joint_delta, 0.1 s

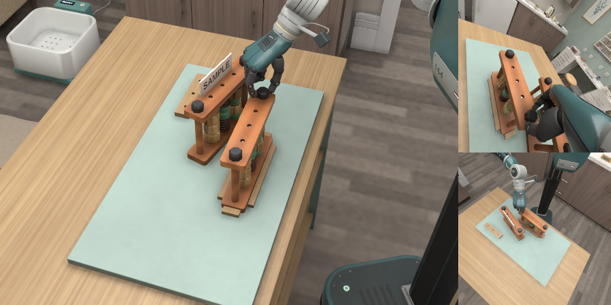R joints 90 87 -107 140 48 -54 53, 395 -228 194, 0 0 -100, 97 22 0, 16, tips 16 25 125, 15 68 125, 7 45 70, -10 42 62, -21 40 56. Torso joints 759. Base. Camera 671 771 1064, -13 -68 -72, -98 20 0

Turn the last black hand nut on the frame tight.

R500500500500500499500502t491499500i509501500m500500499r500500499l500500500 B500500500
